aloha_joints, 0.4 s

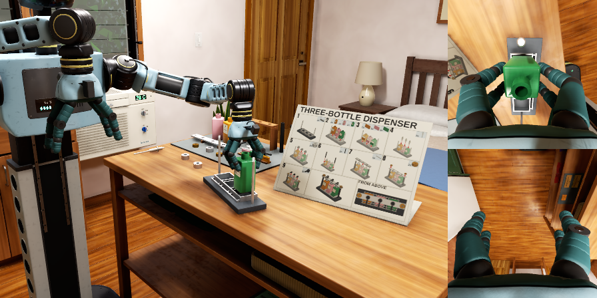R joints 115 21 -101 64 -68 99 132, 555 -125 308, 0 0 -100, 0 100 0, 112, tips 19 -66 131, 19 66 131, -19 66 131, -19 -66 131. L joints 53 59 -44 90 71 -93 93, 535 367 126, 16 -6 -99, -32 -95 0, 44, tips 19 29 130, 19 -31 131, -19 -31 131, -19 29 131. Torso joints 716. Base. Camera 1345 -464 548, -70 65 -31, 68 74 1
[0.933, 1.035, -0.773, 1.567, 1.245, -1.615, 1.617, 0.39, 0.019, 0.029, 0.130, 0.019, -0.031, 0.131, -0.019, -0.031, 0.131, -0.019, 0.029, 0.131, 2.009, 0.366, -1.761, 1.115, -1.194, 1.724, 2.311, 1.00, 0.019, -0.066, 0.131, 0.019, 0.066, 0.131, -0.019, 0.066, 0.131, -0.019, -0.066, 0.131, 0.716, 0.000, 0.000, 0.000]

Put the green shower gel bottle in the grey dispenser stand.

[0.906, 1.063, -0.772, 1.626, 1.221, -1.576, 1.646, 0.26, 0.019, 0.013, 0.126, 0.019, -0.005, 0.123, -0.019, -0.006, 0.123, -0.019, 0.004, 0.123, 2.009, 0.366, -1.761, 1.115, -1.194, 1.724, 2.311, 1.00, 0.019, -0.066, 0.131, 0.019, 0.066, 0.131, -0.019, 0.066, 0.131, -0.019, -0.066, 0.131, 0.716, 0.000, 0.000, 0.000]
